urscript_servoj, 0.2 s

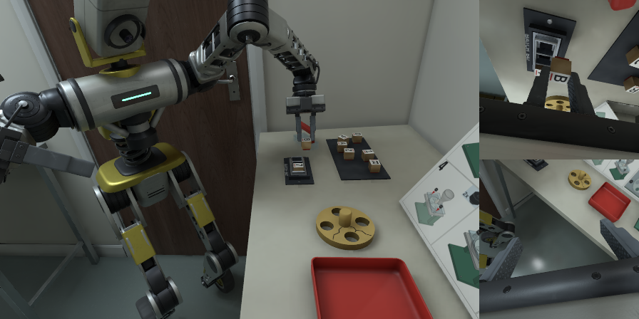R joints 44 54 -5 121 -69 92 -46, 370 -183 270, 19 77 -61, 93 6 36, 110. L joints 120 -5 114 124 85 80 24, 321 393 92, 30 -29 -91, 70 71 0, 27. Torso joints 335. Camera 802 -188 452, -72 49 -49, 61 78 -11
servoj([0.7728, 0.9445, -0.0901, 2.1086, -1.2081, 1.5995, -0.8049]) # right
rq_move(0) # right
servoj([2.0992, -0.0870, 1.9961, 2.1586, 1.4857, 1.3904, 0.4146]) # left
rq_move(193) # left
set_torso([0.335])

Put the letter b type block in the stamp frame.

servoj([2.0952, -0.1343, 2.0373, 2.2568, 1.5356, 1.3703, 0.3643]) # left
rq_move(213) # left
